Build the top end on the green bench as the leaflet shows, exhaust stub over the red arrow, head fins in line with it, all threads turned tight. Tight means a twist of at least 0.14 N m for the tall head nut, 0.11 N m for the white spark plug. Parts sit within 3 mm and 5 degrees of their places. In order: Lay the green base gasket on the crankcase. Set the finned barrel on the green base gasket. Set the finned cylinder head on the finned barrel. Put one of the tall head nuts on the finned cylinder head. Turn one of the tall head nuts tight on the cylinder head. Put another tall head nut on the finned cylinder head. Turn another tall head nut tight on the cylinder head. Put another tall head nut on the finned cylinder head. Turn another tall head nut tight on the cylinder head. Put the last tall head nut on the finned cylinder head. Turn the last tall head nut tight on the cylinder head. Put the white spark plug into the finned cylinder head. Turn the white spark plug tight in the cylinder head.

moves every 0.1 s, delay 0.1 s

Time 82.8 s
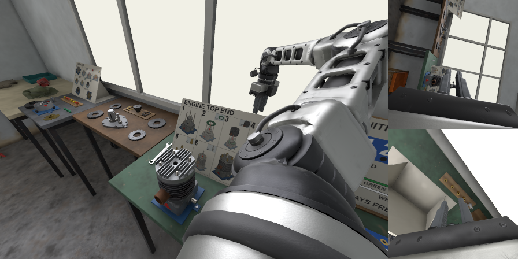C534 R568576397500600500587500549027e575509326 L369576229516500599500400500013e425583145 E440534

Re486482503
Re485483504
R500500500e483484504
Re483485505
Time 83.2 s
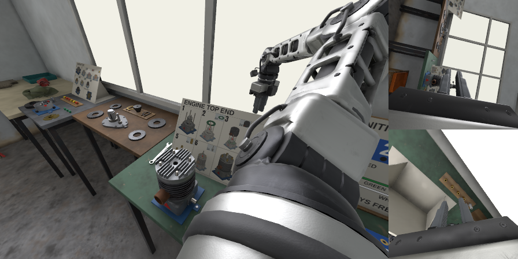C534 R568576397500600500587500549027e569501327 L369576229516500599500400500013e425583145 E440534

Re482486505
Re482488506
Re481490506
Re480491506
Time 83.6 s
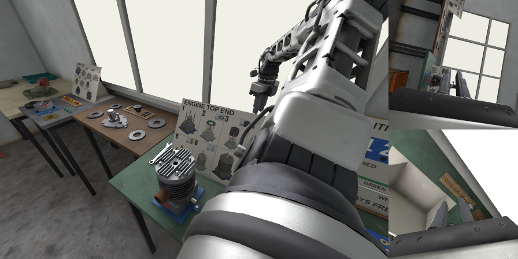C534 R568576397500600500587500549027e561496329 L369576229516500599500400500013e425583145 E440534

Re482493506
hold
hold
hold
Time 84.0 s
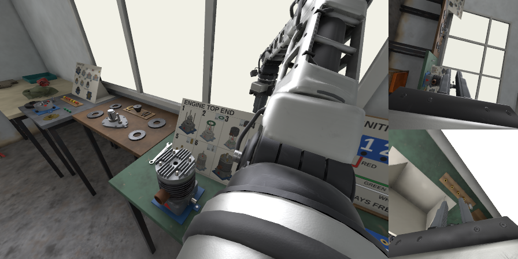C534 R568576397500600500587500549027e555492332 L369576229516500599500400500013e425583145 E440534

R499502499500496500500
R499504498500490500500
R499508496500482500500
R499512495500477500500
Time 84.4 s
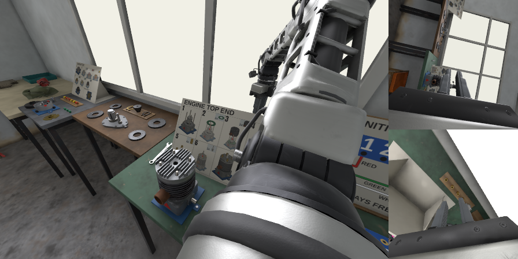C534 R568577396500600500582500558027e555493331 L369576229516500599500400500013e425583145 E440534

R499519496500477500500
R499525496500481500500
R499529497500487500500
R500531498500492500500
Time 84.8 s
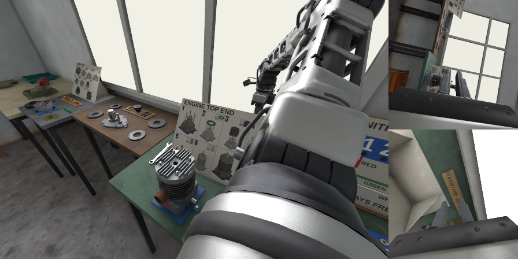C534 R568586394500600500561500580027e559496331 L369576229516500599500400500013e425583145 E440534

R500536499500495499500
R500541500
R500540500500499500500
R500534500
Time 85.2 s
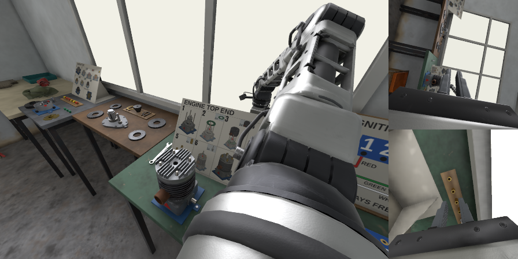C534 R568602394500600500555500583027e560503335 L369576229516500599500400500013e425583145 E440534

R500523500500500500500
R500515500
R500507499
hold
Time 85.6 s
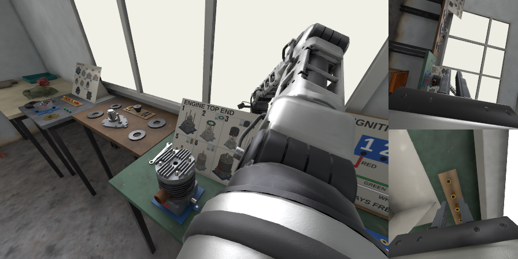C534 R567611394500600500555500583027e561510338 L369576229516500599500400500013e425583145 E440534

hold
hold
R500508501
R500516501
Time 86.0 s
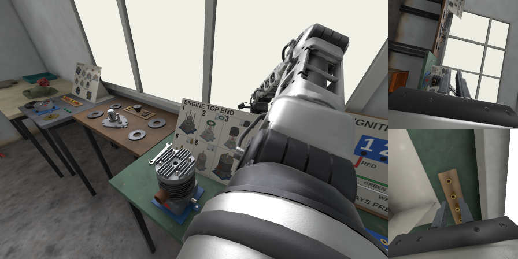C534 R568611394500600500555500583027e561510338 L369576229516500599500400500013e425583145 E440534

R500522500
R501523500
R500520500
R500514500
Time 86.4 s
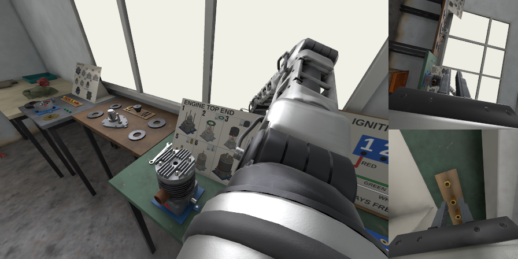C534 R568621394500600500555500583027e561517340 L369576229516500599500400500013e425583145 E440534

R500507500
hold
hold
R500500500500500500482
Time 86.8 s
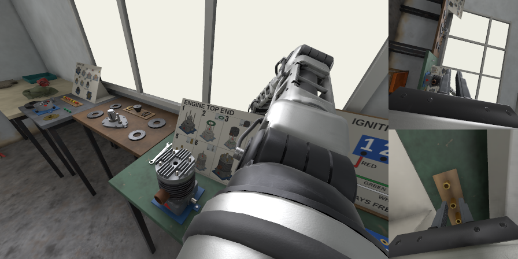C534 R568623394500600500555500583027e561520341 L369576229516500599500400500013e425583145 E440534

hold
hold
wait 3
R500491500
R500480500
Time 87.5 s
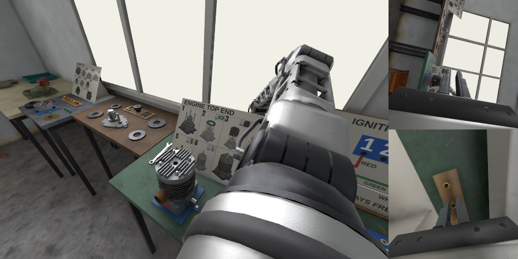C534 R568623394500600500555500583014e561520341 L369576229516500599500400500013e425583145 E440534

R500464501
R499453500
R500445500
R500443499e496464484
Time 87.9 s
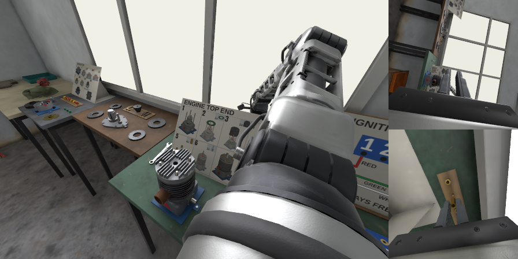C534 R568610394500600500555500583014e561510338 L369576229516500599500400500013e425583145 E440534

R499443500500499500500e495467484
R497445500500497500500e495471484
R492451500502490500500
R486458500504482499500
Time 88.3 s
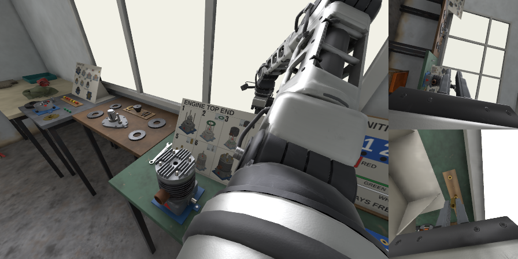C534 R567585394500600501554499584014e559495331 L369576229516500599500400500013e425583145 E440534

R480466500505475498500
R475472500506470497500
R473477500506467496500
R473478499506466495500
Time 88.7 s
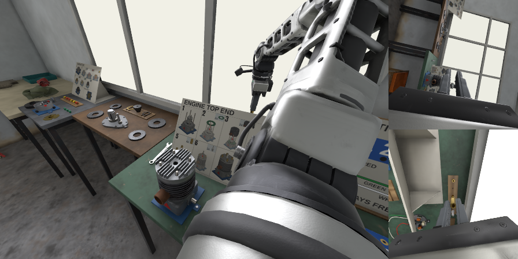C534 R559570394502600508522492597014e558486323 L369576229516500599500400500013e425583145 E440534

R472480499506466494500
R472481499506466494500
R472482498506467494500e514502489
R472482497505467493500e523511491
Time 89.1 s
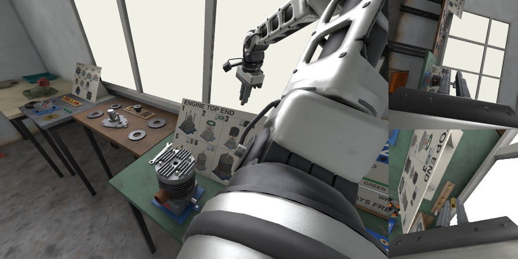C534 R547561394504598519471483594014e559481317 L369576229516500599500400500013e425583145 E440534

R471484497505467493500e525518497
R470486497505467493500e518516500
R470489495504467492500e509509501
R470492493504467491500e502503502
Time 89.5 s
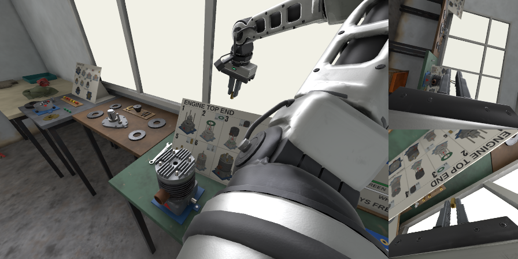C534 R535554392502596528428482567014e568487315 L369576229516500599500400500013e425583145 E440534

R469496491503467491500e500502503
R468500490502467492500e499503505
R467503488501467492500
R466505485502466492500
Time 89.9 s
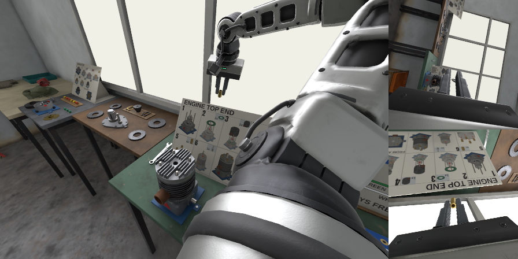C534 R522552389500594533403491524014e568488316 L369576229516500599500400500013e425583145 E440534

R465507481502466492500
R464507477501467492500
R463509472500467492500
R462510466499467493500
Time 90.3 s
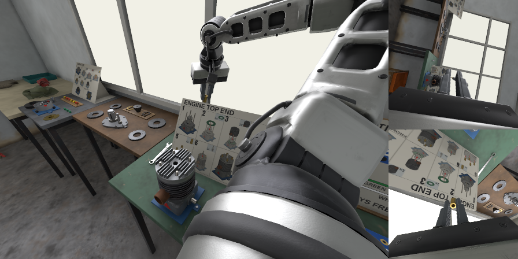C534 R507554381495594534403504474014e567490320 L369576229516500599500400500013e425583145 E440534

R463511461498470494500e490503512
R464511457496474494500e486502514
R467511453493478495500e484502515
R470511451492481496500e481502515
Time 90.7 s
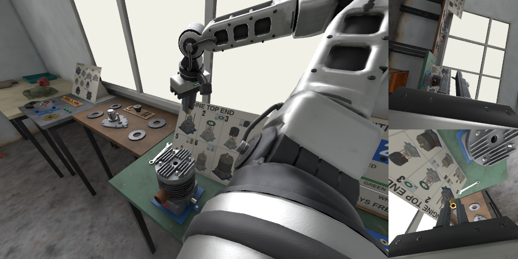C534 R491559365491596528425511435014e562492326 L369576229516500599500400500013e425583145 E440534

R473511449490485495500e476499515
R475511448489488494500e470495514
R478509452489490494500e468492510
R482508457490492495500e469491507
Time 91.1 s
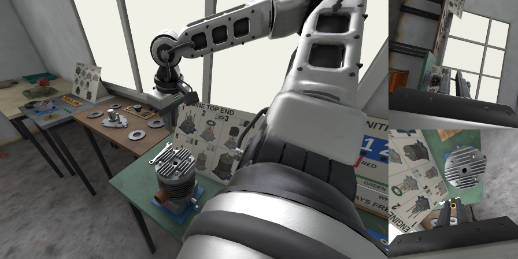C534 R479563344494599513443507418014e552491332 L369576229516500599500400500013e425583145 E440534

R487509468492495496500
R491511479494497497500
R495513490
R499513497
